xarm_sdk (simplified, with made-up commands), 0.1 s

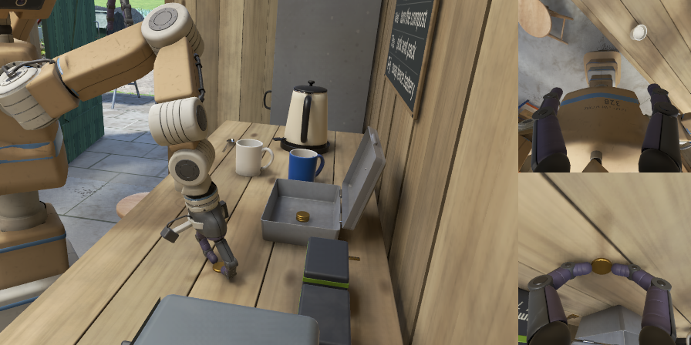R 276 -574 860, 24 0 -97, 0 100 0, 26, tips 0 -26 130, 0 17 131. L 281 -40 1267, 0 0 -100, 0 -100 0, 126, tips 0 75 146, 0 -74 147. Camera -85 -1182 1333, 55 75 -36, 82 -57 6
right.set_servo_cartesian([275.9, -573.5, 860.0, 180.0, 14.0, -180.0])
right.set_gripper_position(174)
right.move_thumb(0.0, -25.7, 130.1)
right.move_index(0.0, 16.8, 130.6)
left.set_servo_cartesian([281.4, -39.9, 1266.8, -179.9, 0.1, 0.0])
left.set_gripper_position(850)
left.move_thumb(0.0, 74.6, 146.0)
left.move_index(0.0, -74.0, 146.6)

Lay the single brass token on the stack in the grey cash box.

right.set_servo_cartesian([276.0, -573.3, 859.5, 179.9, 14.0, -180.0])
right.set_gripper_position(73)
right.move_thumb(0.0, -20.3, 128.1)
right.move_index(0.0, 10.4, 127.7)
left.set_servo_cartesian([281.4, -39.9, 1266.7, -179.9, 0.2, 0.0])
